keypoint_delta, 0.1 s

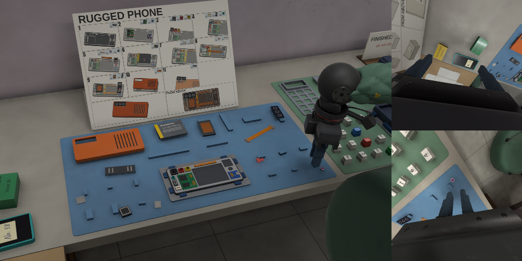R 317 699 763, -2 100 0, -10 0 -100, 18. L -488 507 589, 0 100 0, 88 0 47, 110. Camera 1506, 3 64 77, 100 -4 0

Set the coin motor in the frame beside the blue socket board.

R529513500506501502502501502 L501500500499500500499499499
